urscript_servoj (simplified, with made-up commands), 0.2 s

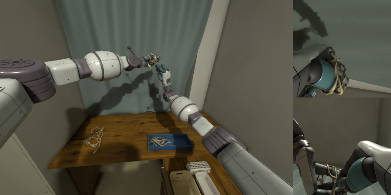R joints 86 16 -50 49 -140 -68 -167, 956 -81 704, 60 50 62, -60 -24 77, 0, tips 19 48 154, 26 60 154, 8 56 79. L joints 125 23 -102 66 134 -4 97, 994 -81 768, 25 -91 33, -88 -8 46, 0, tips 16 -58 152, 31 -57 153, 5 -65 156. Torso joints 521. Base. Head 0 23. Camera 178 0 771, 92 0 -39, 0 -100 0
right: servoj([1.4995, 0.2838, -0.8643, 0.8560, -2.4409, -1.1876, -2.9234])
right: rq_move(255)
right: set_thumb([0.019, 0.048, 0.154])
right: set_index([0.026, 0.060, 0.154])
right: set_middle([0.008, 0.056, 0.079])
left: servoj([2.1751, 0.4060, -1.7768, 1.1501, 2.3403, -0.0679, 1.6905])
left: rq_move(255)
left: set_thumb([0.016, -0.058, 0.152])
left: set_index([0.031, -0.057, 0.153])
left: set_middle([0.005, -0.065, 0.156])
set_torso([0.521])
set_base([0.000, 0.000, 0.0000])
set_head([-0.0006, 0.3987])

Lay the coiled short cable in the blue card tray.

right: rq_move(254)
right: set_thumb([0.025, 0.080, 0.140])
right: set_index([0.031, 0.033, 0.140])
left: servoj([2.1760, 0.4055, -1.7783, 1.1499, 2.3407, -0.0682, 1.6913])
left: set_thumb([0.023, -0.069, 0.148])
left: set_index([0.030, -0.051, 0.151])
left: set_middle([0.006, -0.057, 0.152])
set_base([0.000, 0.000, 0.0004])
